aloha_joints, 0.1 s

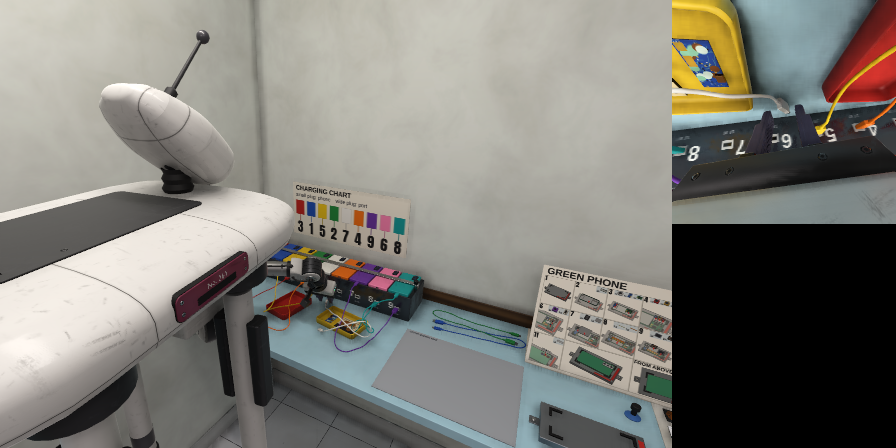R joints -55 82 97 122 -46 -76 -73, 769 -52 33, 58 0 -82, 0 100 0, 31. Torso joints 607. Base. Camera -324 -475 752, 89 31 -34, 34 -94 2
[-0.952, 1.437, 1.697, 2.134, -0.804, -1.327, -1.278, 0.28, 0.607, 0.000, 0.000, 0.000]

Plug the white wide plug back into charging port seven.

[-0.953, 1.471, 1.670, 2.149, -0.848, -1.336, -1.281, 0.28, 0.607, 0.000, 0.000, 0.000]
